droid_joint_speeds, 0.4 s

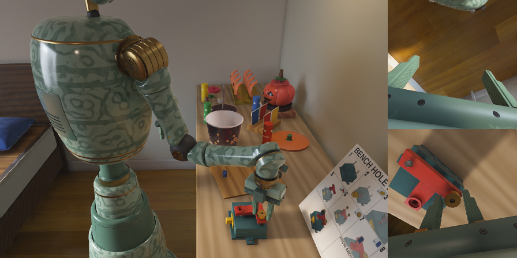R joints 14 7 76 97 41 -136 144, 165 -587 95, 0 0 -100, 14 -99 0, 34. L joints 13 -1 -38 86 45 -116 77, 346 40 31, 0 0 -100, 0 100 0, 110. Torso joints 447. Base. Camera -468 -922 773, 63 62 -48, 69 -72 -3

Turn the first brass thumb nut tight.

[-0.27, 0.08, -0.22, 0.00, 0.37, -0.06, -0.77, 0.69, 0.00, 0.00, 0.00, 0.00, 0.00, 0.00, 0.00, 0.00, 0.001, 0.000, 0.000, 0.000]
